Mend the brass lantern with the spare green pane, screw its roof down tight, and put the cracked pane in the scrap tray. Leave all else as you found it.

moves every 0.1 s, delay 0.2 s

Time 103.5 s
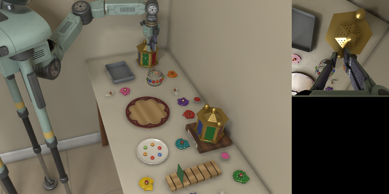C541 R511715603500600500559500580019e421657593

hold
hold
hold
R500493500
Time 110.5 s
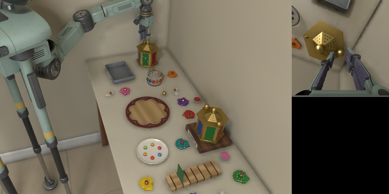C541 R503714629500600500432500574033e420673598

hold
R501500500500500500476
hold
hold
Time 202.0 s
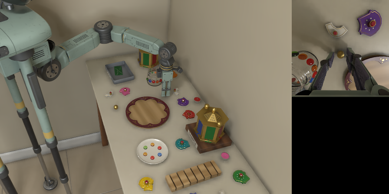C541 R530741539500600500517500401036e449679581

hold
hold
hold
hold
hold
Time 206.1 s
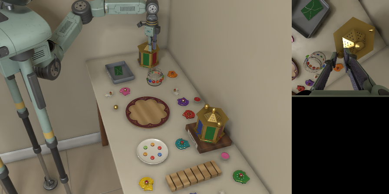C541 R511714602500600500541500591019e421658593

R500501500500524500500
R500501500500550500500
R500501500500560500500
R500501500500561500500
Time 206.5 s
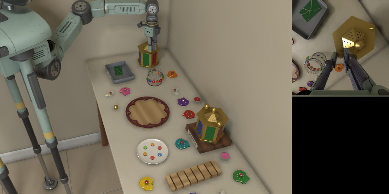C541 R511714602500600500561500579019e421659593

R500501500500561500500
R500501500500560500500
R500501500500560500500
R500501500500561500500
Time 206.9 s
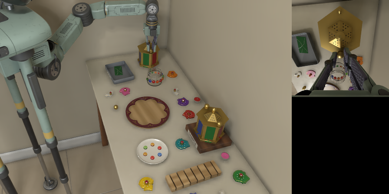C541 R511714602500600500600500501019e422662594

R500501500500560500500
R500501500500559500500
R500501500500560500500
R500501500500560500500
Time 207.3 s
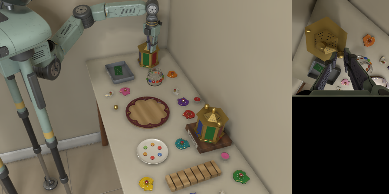C541 R511714603500600500563500422019e422665595

R500501500500560500500
R500501500500561500500
R500501500500560500500
R500501500500559500500
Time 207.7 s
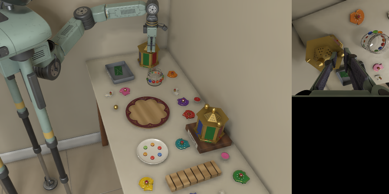C541 R512714603500600500477500403019e423668595

R500501500500560500500
R500501500500561500500
R500501500500562500500
R500501500500560500500
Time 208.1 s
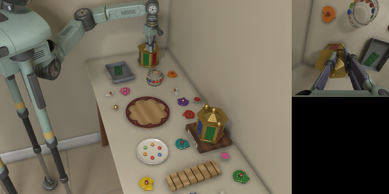C541 R512714602500600500410500456019e423670596

R500501500500559500500
R500501500500560500500
R500501500500561500500
R500501500500556500500
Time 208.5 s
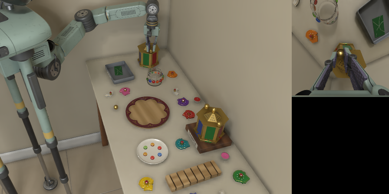C541 R512714602500600500410500544019e423671596

R500501500500536500500
R500501500500513500500
hold
hold
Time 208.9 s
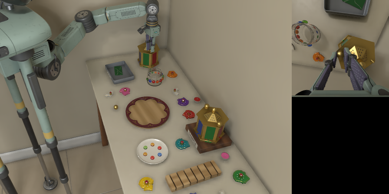C541 R512714602500600500454500589019e423672596

R500501500500499500510
R500501500500499500508
hold
hold
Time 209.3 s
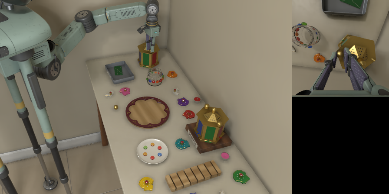C541 R512714602500600500455500589021e423672596

R500500500500496500500
R500500500500476500500
R500500500500453500500e501500500
R500500500500443500500
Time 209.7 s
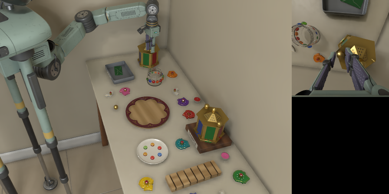C541 R511715602500600500449500586027e423672596

R500500500500440500500
R500500501500440500500
R500500501500440500500
R500500500500441500500
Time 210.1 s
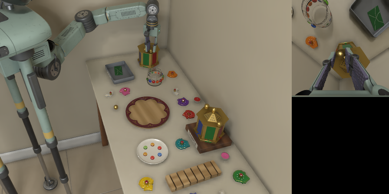C541 R512715602500600500402500519027e423671596

R500499500500441500500
R500500500500441500500
R500500500500439500500
R500500500500440500500
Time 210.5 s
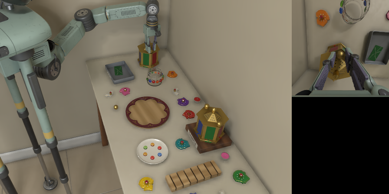C541 R512715602500600500423499436027e423669596

R500499500500441500500e499498500
R499500500501441500500
R499500500500440500500
R500500500500441500500
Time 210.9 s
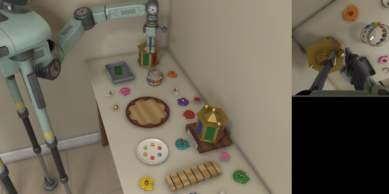C541 R512714602500600500503500400027e422667596

R500500500500439500500
R500500499500440500500
R500500500500440500500
R500499500500440500500
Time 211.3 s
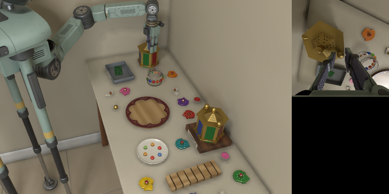C541 R511715602500600500579500439027e422665595

R500500500500441500500
R500500499500441500500
R500500500500440500500
R500499500500441500500
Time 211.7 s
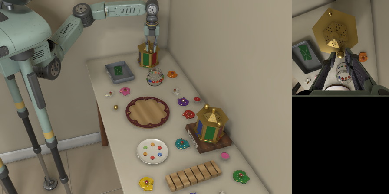C541 R511715602500600500597500523027e422661594

R500500500500444500483
R501500500500466500500
R500500500500487500500
hold
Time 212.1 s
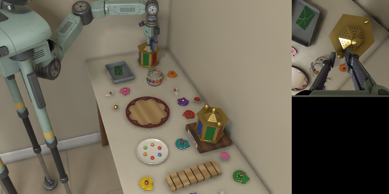C541 R511714602500600500549500587023e422658593

hold
hold
R500500500500504500500
R500500500500525500500
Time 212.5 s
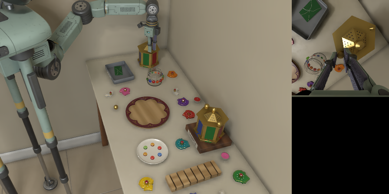C541 R511714602500600500545500589019e422658593

R500500500500548500500
R500500500500558500500
R500500500500559500500
R500500500500559500500
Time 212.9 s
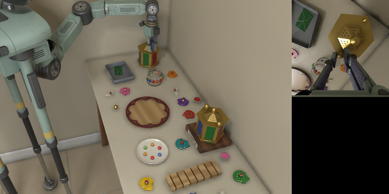C541 R511715602500600500581500558019e422660594

R500500500500560500500
R500500500500559500500
R500500500500560500500e501511503
R500500500500561500500
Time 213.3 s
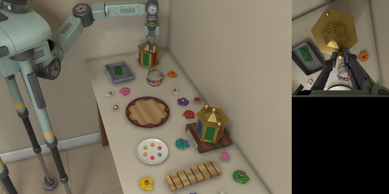C541 R511715603500600500596500474019e422663595

R500500500499561500500
R500500500500561500500
R500500499500560500500
R500500499500559500500
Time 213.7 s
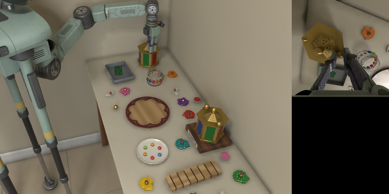C541 R512715603500600500538500408019e422667596

R500500499500560501500
R500500500500560501500
R500500500500561500500
R500500500499560500500
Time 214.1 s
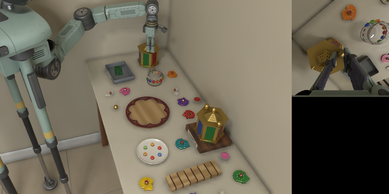C541 R512715603500600500452500412019e423669596

R500500500500560500500
R500500500500560500500
R500500500500559501500
R500500500500560500500
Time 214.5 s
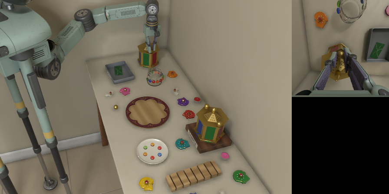C541 R512715602500600500401500483019e423671596

R499500500500560500500
R499500500500560500500
R500500500500556500500
R500500500500536500500
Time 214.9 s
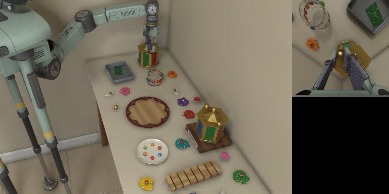C541 R512715602500600500425500566019e423672596

hold
R500500500501502500500
hold
R500500500500500500500
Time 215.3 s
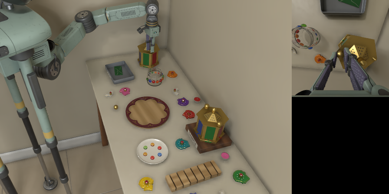C541 R512715602500600500459500591019e423672596

R500500500500500500510
R500500500500500500508
hold
hold
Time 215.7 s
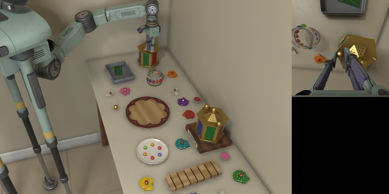C541 R512715602500600500459500591025e423672596

R500500500500496500500
R500500500500475500500
R500500500500453500500
R500500500500442500500e500500500
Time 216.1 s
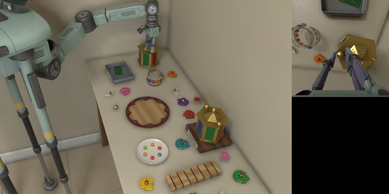C541 R512715602500600500446500584027e423672596

R500500500500439500500
R500500500500439500500
R500499501500439500500
R500500501500441500500
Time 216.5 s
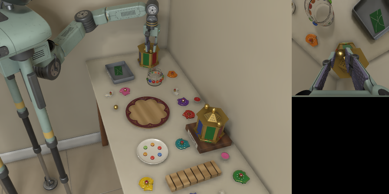C541 R512715602500600500401500511027e423671596

R500500500500440500500
R500500500500440500500
R500500500500441500500
R500500500500440500500
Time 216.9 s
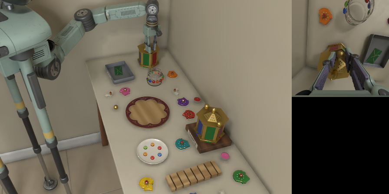C541 R512715602500600500429500430027e423669596

R500499500500441500500
R499499500500439500500
R499500500500440500500
R500500500500441500500
